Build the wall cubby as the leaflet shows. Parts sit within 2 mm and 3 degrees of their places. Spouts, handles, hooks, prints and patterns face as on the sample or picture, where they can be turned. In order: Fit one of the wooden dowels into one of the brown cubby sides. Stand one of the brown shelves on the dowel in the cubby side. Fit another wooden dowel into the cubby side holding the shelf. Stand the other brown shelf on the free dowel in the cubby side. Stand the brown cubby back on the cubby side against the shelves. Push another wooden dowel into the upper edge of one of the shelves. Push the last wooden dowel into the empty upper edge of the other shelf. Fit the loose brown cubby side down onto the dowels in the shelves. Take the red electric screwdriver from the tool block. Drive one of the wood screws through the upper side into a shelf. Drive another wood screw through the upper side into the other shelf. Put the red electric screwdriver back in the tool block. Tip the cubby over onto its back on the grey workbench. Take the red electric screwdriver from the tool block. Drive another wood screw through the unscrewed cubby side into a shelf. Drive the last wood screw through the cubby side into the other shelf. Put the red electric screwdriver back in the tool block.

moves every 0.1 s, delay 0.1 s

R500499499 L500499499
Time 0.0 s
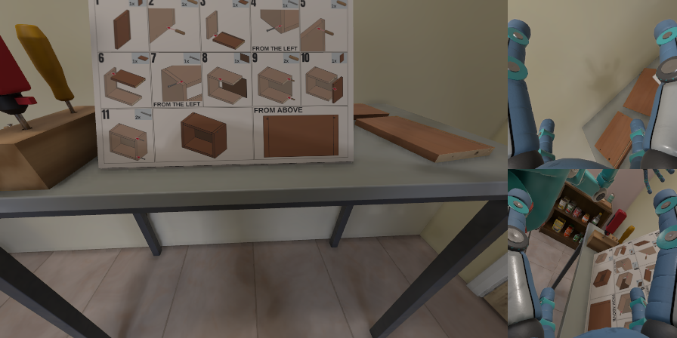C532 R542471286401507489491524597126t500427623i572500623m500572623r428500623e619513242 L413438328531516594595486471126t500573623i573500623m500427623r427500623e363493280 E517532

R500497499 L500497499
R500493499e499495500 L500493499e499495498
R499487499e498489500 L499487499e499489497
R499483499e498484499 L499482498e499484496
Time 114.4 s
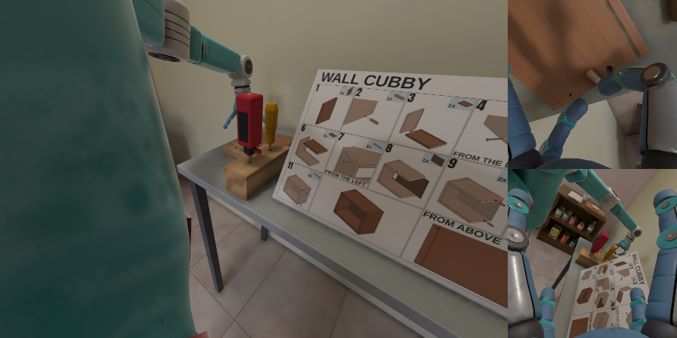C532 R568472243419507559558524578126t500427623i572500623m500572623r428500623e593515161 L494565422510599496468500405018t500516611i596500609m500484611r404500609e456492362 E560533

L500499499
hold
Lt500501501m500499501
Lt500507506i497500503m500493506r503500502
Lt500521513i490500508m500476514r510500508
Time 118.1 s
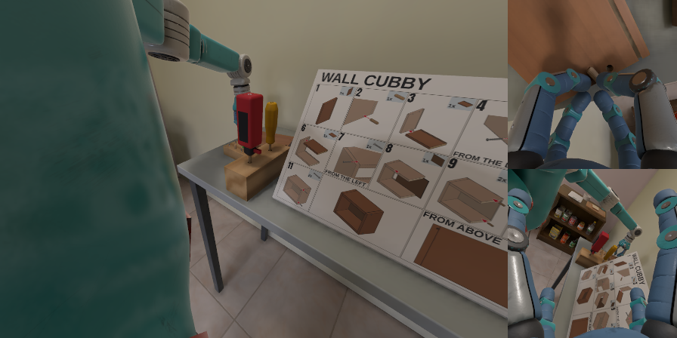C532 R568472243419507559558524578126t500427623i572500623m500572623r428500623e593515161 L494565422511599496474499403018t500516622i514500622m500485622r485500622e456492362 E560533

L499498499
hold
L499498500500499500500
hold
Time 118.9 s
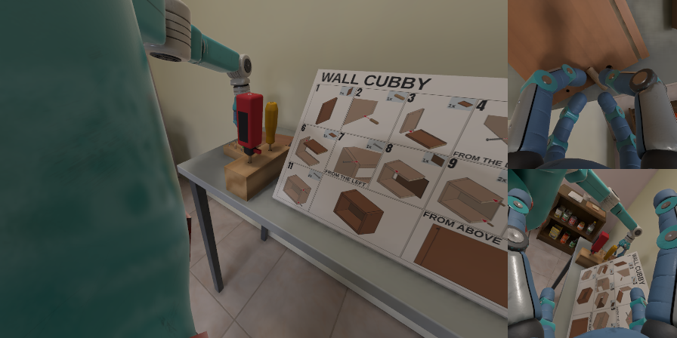C532 R568472243419507559558524578126t500427623i572500623m500572623r428500623e593515161 L494564422511599495477498403021t500517623i517500623m500483623r483500623e457492362 E560533

L499498499500499499500
hold
hold
hold
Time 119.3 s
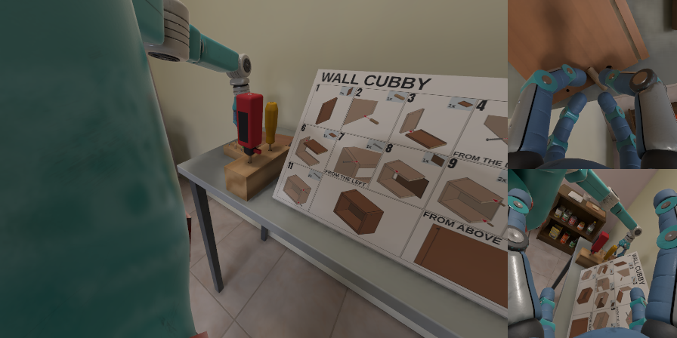C532 R568472243419507559558524578126t500427623i572500623m500572623r428500623e593515161 L494564422512599495478498403021t500517623i517500623m500483623r483500623e456492362 E560533

L499499500500499500500
hold
L499498500499499500500
hold
L500499499500499500500
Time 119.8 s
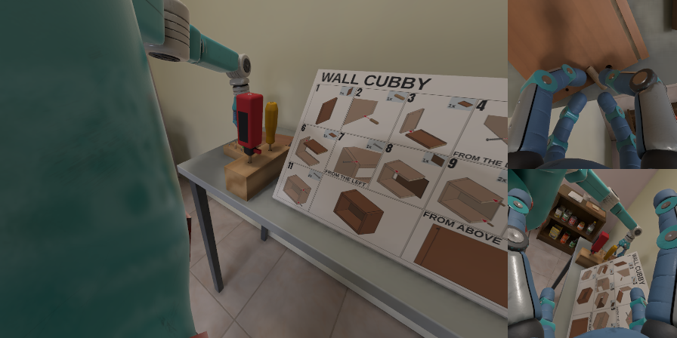C532 R568472243419507559558524578126t500427623i572500623m500572623r428500623e593515161 L494564422512599494479497402021t500517623i517500623m500483623r483500623e457492362 E560533

hold
hold
hold
hold
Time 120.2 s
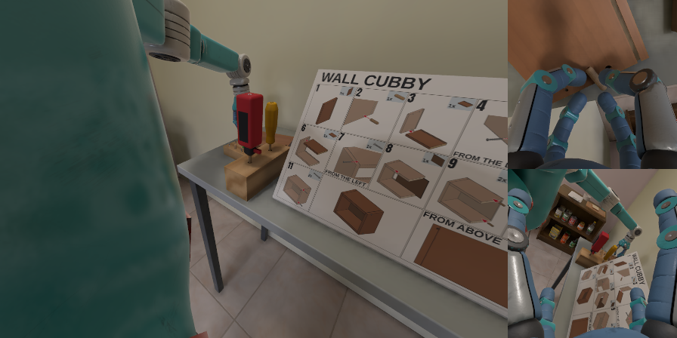C532 R568472243419507559558524578126t500427623i572500623m500572623r428500623e593515161 L493564422512599495480497402021t500517623i517500623m500483623r483500623e457492362 E560533

hold
L499498500500499500500
hold
hold
L500498500500499499500
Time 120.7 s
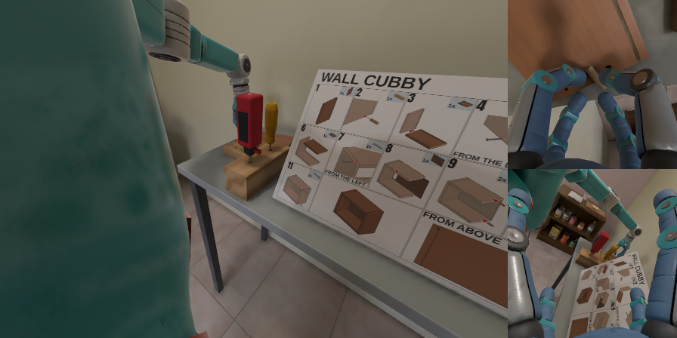C532 R568472243419507559558524578126t500427623i572500623m500572623r428500623e593515161 L493564422512599495481497402021t500517623i517500623m500483623r483500623e457492362 E560533

hold
L499499499
L499499499499499500500
hold
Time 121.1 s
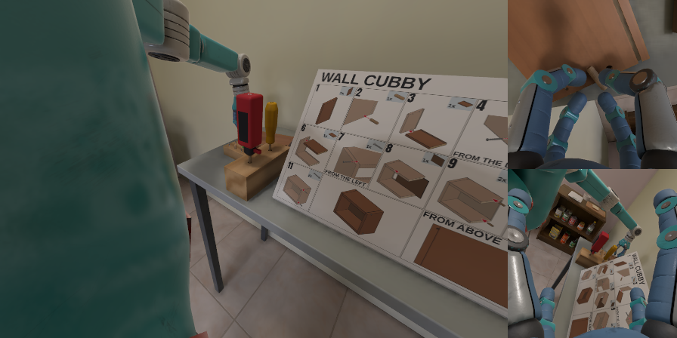C532 R568472243419507559558524578126t500427623i572500623m500572623r428500623e593515161 L493564422513599494482496402021t500517623i517500623m500483623r483500623e457492362 E560533

hold
L499498500500499500500
hold
hold
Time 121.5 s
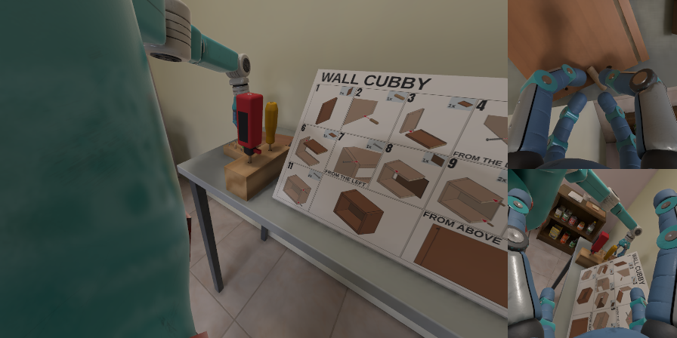C532 R568472243419507559558524578126t500427623i572500623m500572623r428500623e593515161 L493564422513599494483496401021t500517623i517500623m500483623r483500623e457492362 E560533

L499499499500499500500
hold
hold
L499498500500499500500
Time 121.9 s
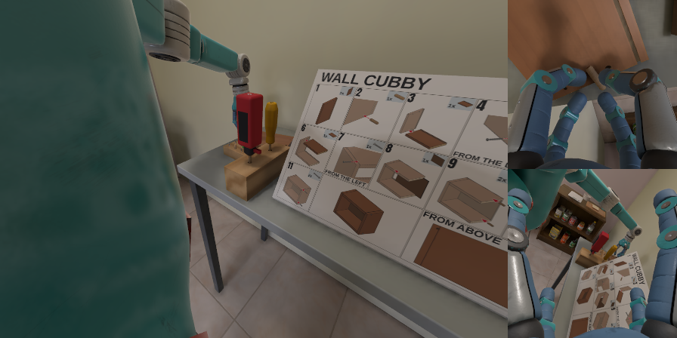C532 R568472243419507559558524578126t500427623i572500623m500572623r428500623e593515161 L493564422513599494484496401021t500517623i517500623m500483623r483500623e457492362 E560533

hold
hold
hold
L500499499500499500500
hold
